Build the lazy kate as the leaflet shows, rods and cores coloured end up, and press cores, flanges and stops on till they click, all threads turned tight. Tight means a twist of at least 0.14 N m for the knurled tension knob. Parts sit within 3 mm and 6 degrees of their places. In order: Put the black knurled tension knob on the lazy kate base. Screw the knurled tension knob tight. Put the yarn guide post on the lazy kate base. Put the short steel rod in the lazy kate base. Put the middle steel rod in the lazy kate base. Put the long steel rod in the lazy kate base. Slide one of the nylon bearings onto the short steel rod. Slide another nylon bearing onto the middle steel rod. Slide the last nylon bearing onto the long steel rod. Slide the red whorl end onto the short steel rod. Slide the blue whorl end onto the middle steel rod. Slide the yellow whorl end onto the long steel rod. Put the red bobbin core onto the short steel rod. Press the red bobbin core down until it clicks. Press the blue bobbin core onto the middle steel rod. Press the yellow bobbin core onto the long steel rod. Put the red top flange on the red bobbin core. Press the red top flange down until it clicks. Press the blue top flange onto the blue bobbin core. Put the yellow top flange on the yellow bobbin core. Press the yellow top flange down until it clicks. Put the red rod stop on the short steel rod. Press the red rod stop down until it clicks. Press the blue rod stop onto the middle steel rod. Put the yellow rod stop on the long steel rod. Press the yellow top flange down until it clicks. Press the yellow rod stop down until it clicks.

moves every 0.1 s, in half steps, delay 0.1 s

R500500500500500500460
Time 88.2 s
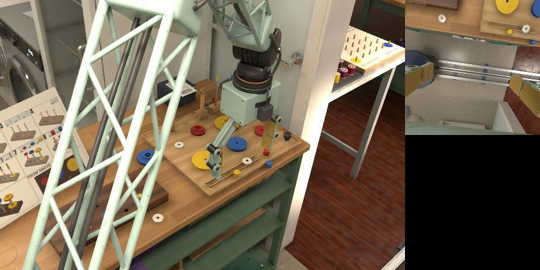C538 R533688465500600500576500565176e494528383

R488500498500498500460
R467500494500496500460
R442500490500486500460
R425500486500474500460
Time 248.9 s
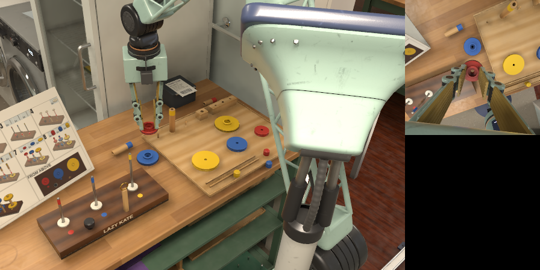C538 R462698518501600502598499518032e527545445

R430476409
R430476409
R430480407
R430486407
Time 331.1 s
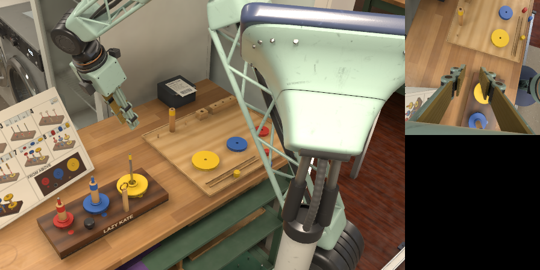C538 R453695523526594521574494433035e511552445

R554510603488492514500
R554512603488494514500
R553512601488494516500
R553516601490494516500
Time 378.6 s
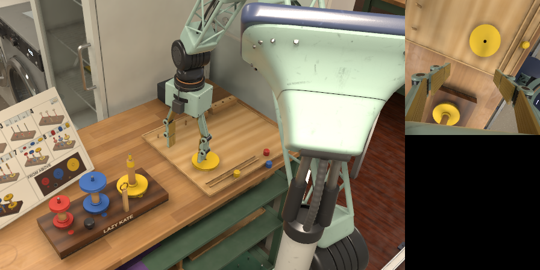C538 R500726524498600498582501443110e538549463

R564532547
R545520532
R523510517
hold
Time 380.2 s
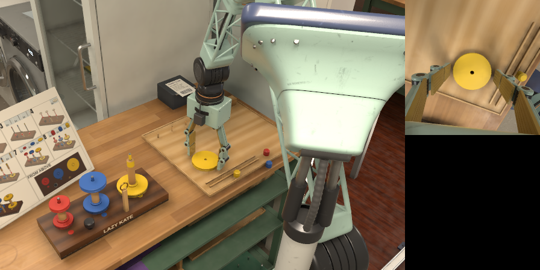C538 R512744533500600500582500443110e537558478

hold
R500498500500498500460
R500500500500498500460
R500500500500500500460
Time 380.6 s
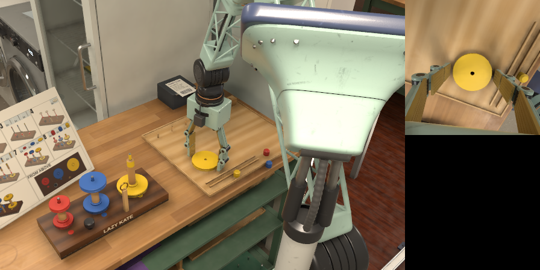C538 R512744533500600500582500443109e537558478

R500500500500502500460
R500500500500500500460
R500500500500500500490
R500500500500500500490
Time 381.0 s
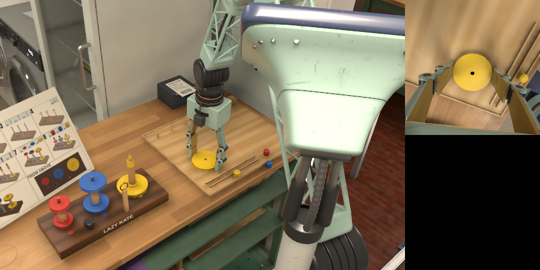C538 R512744533500600500582500443094e537558478

R500500500500500500490
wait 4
R495482497
R489462494
R471442480
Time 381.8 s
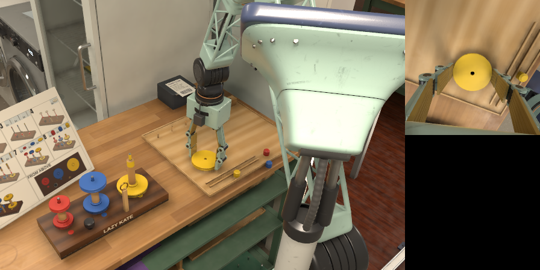C538 R511740532500600500582500443094e538556475

R453436469
R437432459
R433434455
R430438454
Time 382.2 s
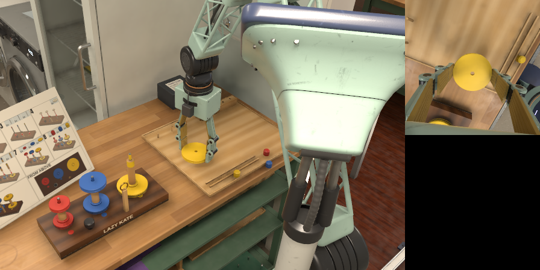C538 R500727525501600501582500443094e536549461

R430438454
R429438454
R429436454
R429438454
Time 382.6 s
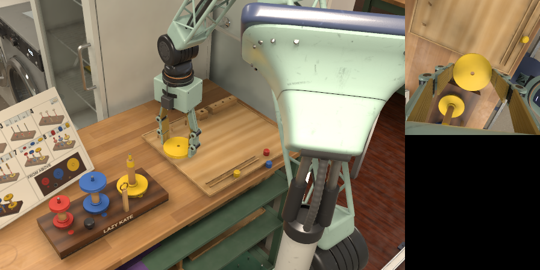C538 R486714515501600501582500443094e535545448

R429438456
R431440458
R437444459
R453458469
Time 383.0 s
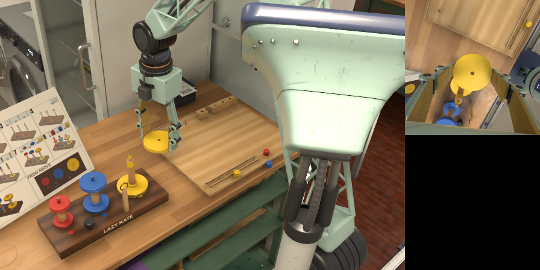C538 R472701506501600501582500443094e534542439

R469474480
R484488490
hold
hold
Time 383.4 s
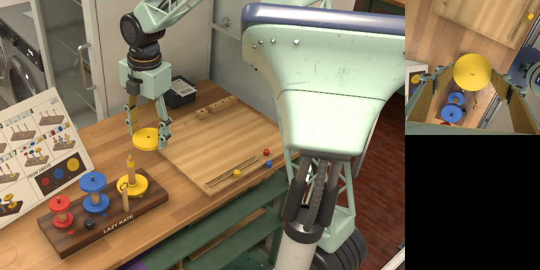C538 R467698503500600500582500443094e534541437

hold
R498500498
R493502495
R482504485
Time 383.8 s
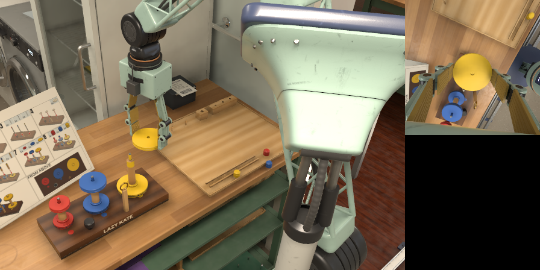C538 R467698503500600500582500443094e534541437

R472504476
R463502469
R458502464
R459502466
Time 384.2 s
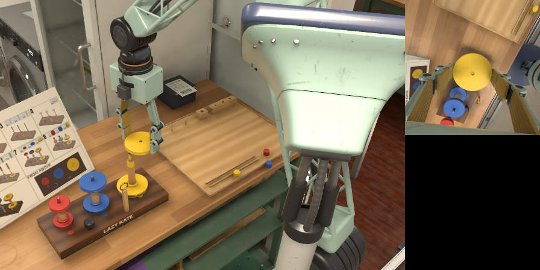C538 R460699497500600501582500443094e530542435

R465502471
R477502481
R488504490
R497508496
